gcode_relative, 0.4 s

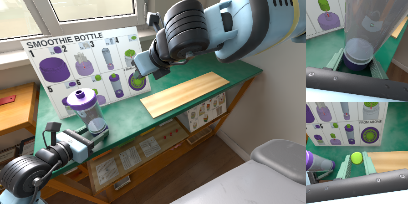R 543 -127 1037, 66 23 -72, 32 -95 -1, 29. L 518 65 856, 61 -68 -40, -75 -67 -1, 61. Camera 208 -31 1255, 65 -27 -71, -38 -93 0

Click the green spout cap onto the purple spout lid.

T1 G91 G1 X-21.7 Y95.5 Z31.6 A0.6 B-1.5 C9.4 S0.0
T2 G91 G1 X0.0 Y0.0 Z0.0 A0.0 B0.0 C0.0 S50.9
